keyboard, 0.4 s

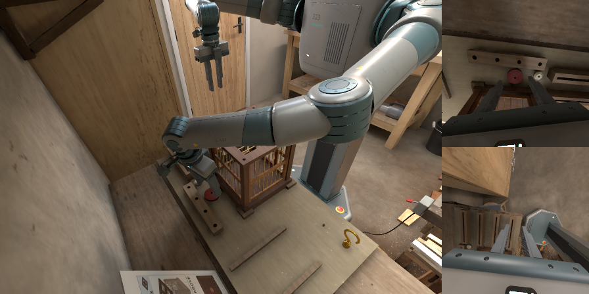R -57 376 836, 0 100 -1, 84 0 55, 32. L -92 548 440, 13 98 15, -74 0 67, 72. Base. Camera 623, -6 65 76, 100 9 0

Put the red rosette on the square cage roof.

L> d4 f26 w4
